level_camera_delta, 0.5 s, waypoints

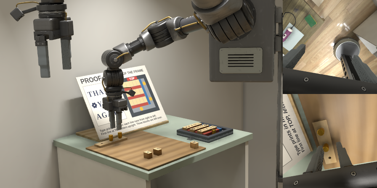R -130 539 1919, 0 100 0, 68 0 -73, 30. L -211 164 1119, 0 100 0, 26 0 97, 110. Camera 621, -1 21 98, 100 4 0

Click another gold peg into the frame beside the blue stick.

R476507500501500501500 L501500500500500500500
